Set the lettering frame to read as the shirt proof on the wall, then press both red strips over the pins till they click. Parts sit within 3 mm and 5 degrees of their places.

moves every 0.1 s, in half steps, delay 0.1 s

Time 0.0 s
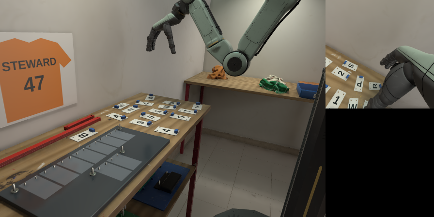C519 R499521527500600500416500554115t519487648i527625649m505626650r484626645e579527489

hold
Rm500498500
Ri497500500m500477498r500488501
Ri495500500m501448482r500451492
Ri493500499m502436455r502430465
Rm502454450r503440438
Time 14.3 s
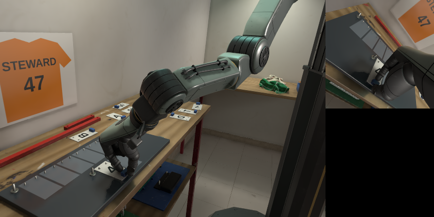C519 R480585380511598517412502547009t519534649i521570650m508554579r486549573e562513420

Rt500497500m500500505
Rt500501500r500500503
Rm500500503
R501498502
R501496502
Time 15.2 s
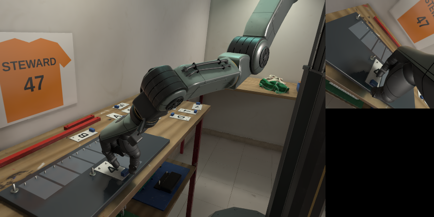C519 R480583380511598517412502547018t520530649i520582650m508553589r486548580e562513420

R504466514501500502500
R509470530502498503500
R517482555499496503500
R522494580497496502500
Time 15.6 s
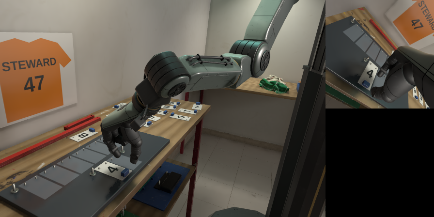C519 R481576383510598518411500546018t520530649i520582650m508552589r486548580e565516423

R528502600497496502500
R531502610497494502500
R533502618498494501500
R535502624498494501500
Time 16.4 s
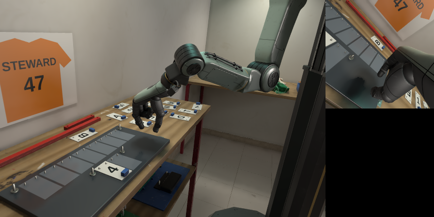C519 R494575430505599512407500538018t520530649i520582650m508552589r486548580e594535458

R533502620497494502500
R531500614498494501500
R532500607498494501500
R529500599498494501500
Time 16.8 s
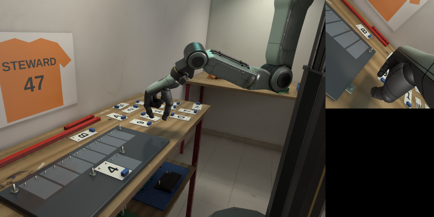C519 R501575456504600509406500533018t520530649i520582650m508552589r486548580e610536466

R527500596498496501500
R525500592498496501500
R524502591498496501500
R523500589499496503500
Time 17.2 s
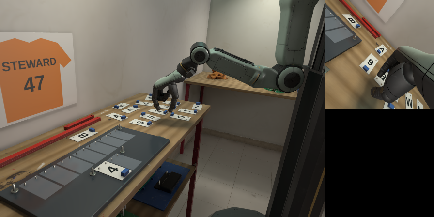C519 R507575478503600506404501529018t519530649i520582650m508552589r486548580e620535465

R524500586498496501500
R524500583498496501500
R524500586498496501500
R525500588498496501500
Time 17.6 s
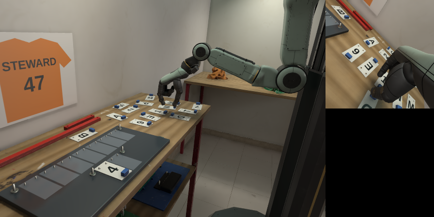C519 R512575497501600504403500525018t519530649i520582650m508552589r486548580e621535461

R526500589497496499500
R524506591497496499500
R525512592498494501500
R521524578500496500500
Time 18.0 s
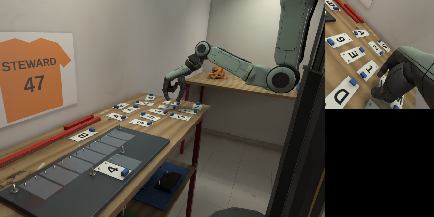C519 R518576517500600501402500522018t519530649i520582650m508552589r486548580e614536461

R515536552499498498500
R508536528
R503526510
R500516500
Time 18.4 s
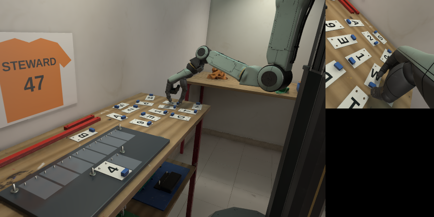C519 R521582529500600499402500520018t519530649i520582650m508552589r486548580e609536465

hold
hold
hold
hold
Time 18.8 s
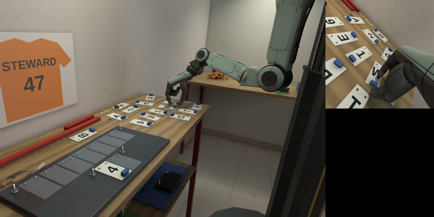C519 R521585529500600500402500520018t519530649i520582650m508552589r486548580e609536465

R500506500t500503500i500498500
R500514500t500506500i500495500
R500518500t500506500i500495500
R500518500t500506500i501494500
R500514500t500505500i501494500
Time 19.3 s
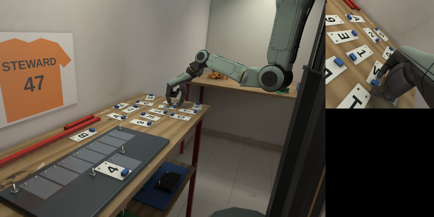C519 R521587529500600500402500520011t520535649i520578650m508552589r486548580e609536465

R498506501t500505500i501494500
R500502500t500505500i501494500
Rt500501500i501494500
Ri501494500
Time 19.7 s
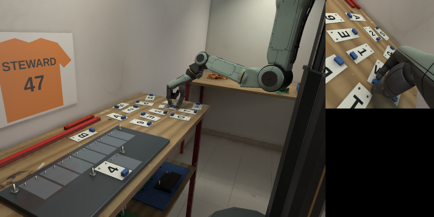C519 R521589529500600500402500520003t520540649i522571651m508552589r486548580e609536465

Ri501494500
Rt500506498i500496498
Rt501512497i501493497m500500498r500501498
Rt501517495i501489495m500500496r501500496
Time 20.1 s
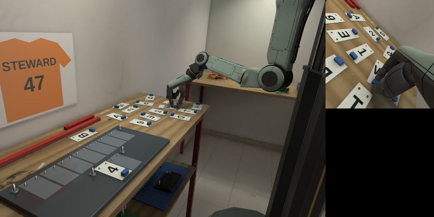C519 R521589529500600500402500520001t520539649i522567651m508552589r486548580e609536464

R500498500i502488496
R500490500m500500496r500500496
R500478500i502487495m500500496r500500497
R499470498t502513496m500500496r500500497
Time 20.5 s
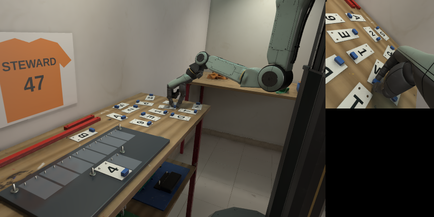C519 R521588529500600500402500520000t519542649i522568651m508552585r487548575e609536464

R494462487m500500496r500501497
R485456472
R473460444500502500500m500500496r500501497
R463468422500504500500
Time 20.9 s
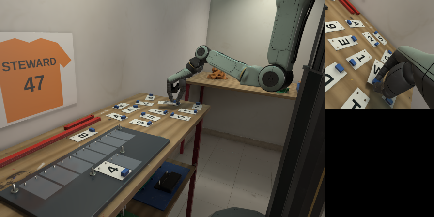C519 R520580526500600500402500520000t519542648i522568650m508552580r487549571e609536464

R459482408500506500500m500501497r500501497
R457494405500506500500
R455500406498504501500
R455502406498504501500t503513496m500501499r500501499
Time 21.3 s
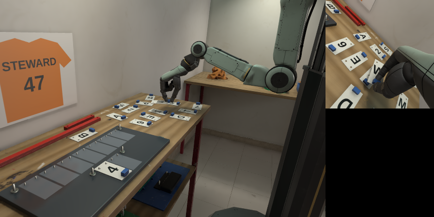C519 R511575507501600501403500524000t519542648i522568650m508553576r487550568e614536462

R454502404498504501500
R453500402498506501500
R455500401498506501500
R454500400498504501500
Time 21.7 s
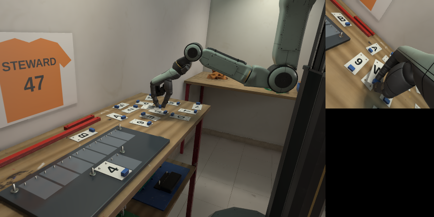C519 R501576486501600501404500528000t519542648i522568650m508554576r487551567e613536465

R450500394498504501500
R448500391498506501500
R445500386498506501500
R443500382498506501500
